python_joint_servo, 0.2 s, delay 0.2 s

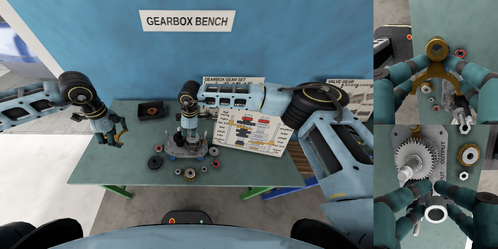R joints 91 17 -100 90 -89 80 73, 458 -8 252, 0 0 -100, -100 0 0, 1, tips 19 -11 128, 19 6 126, -19 20 131, -19 -20 131. L joints 111 72 -109 125 -85 87 51, 392 272 320, 1 0 -100, 100 0 1, 15, tips 19 16 129, 19 -15 128, -19 -37 131, -19 38 131. Torso joints 855. Base. Head 0 52. Camera 130 2 728, 62 0 -78, 0 -100 0
right.servo_j([1.591, 0.295, -1.744, 1.575, -1.555, 1.396, 1.282])
right.gripper.move(0.001)
right.move_thumb(0.019, -0.011, 0.128)
right.move_index(0.019, 0.006, 0.126)
right.move_middle(-0.019, 0.020, 0.131)
right.move_ring(-0.019, -0.020, 0.131)
left.servo_j([1.939, 1.265, -1.905, 2.177, -1.477, 1.518, 0.894])
left.gripper.move(0.015)
left.move_thumb(0.019, 0.016, 0.129)
left.move_index(0.019, -0.015, 0.128)
left.move_middle(-0.019, -0.037, 0.131)
left.move_ring(-0.019, 0.038, 0.131)
torso.move(0.855)
base.move(0.000, 0.000, 0.000)
head.move(0.001, 0.899)

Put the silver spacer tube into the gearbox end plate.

right.servo_j([1.598, 0.362, -1.734, 1.471, -1.534, 1.417, 1.108])
right.move_thumb(0.019, -0.011, 0.127)
right.move_index(0.019, 0.005, 0.125)
right.move_middle(-0.019, 0.005, 0.126)
right.move_ring(-0.019, -0.005, 0.125)
left.servo_j([1.940, 1.267, -1.905, 2.179, -1.477, 1.520, 0.893])
left.gripper.move(0.000)
left.move_thumb(0.019, 0.014, 0.127)
left.move_index(0.019, -0.011, 0.127)
left.move_middle(-0.019, -0.014, 0.126)
left.move_ring(-0.019, 0.016, 0.127)
